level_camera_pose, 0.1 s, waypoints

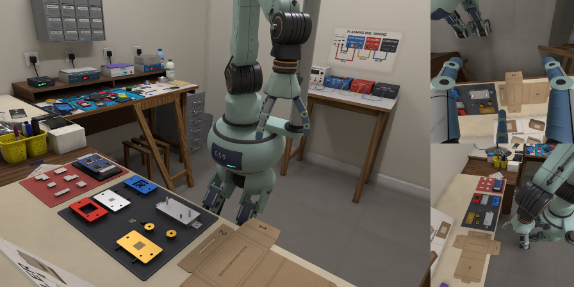R 181 273 737, 1 100 1, 32 0 -95, 142, tips 0 -82 147, 71 41 147, -71 41 147. Base. Camera 514, 2 41 91, 100 -6 0
R545568434501600501532500405142t500500500i500500500m500500500 B500500500

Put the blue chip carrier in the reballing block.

R541570432500600500524500403142 B500501501
